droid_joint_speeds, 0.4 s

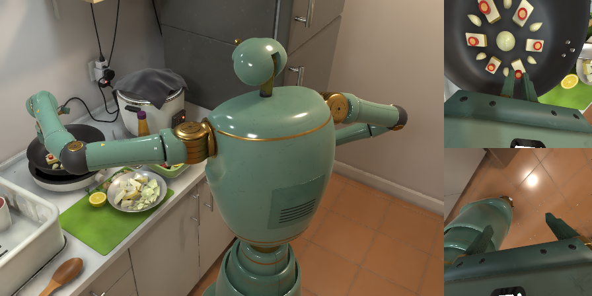R joints -17 74 -36 137 50 -77 85, 182 -321 711, 0 0 -100, 0 -100 0, 110. L joints 95 85 -81 78 130 -115 -27, 423 603 981, 3 -5 -100, -85 -53 0, 15. Torso joints 286. Base. Camera -798 551 1869, 71 -33 -61, -41 -91 1

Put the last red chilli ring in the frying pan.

[0.00, 0.00, 0.00, 0.00, 0.00, 0.00, 0.00, 0.00, -0.12, 0.00, -0.04, 0.00, -0.10, 0.24, -0.13, 0.89, 0.000, 0.000, 0.000, 0.000]
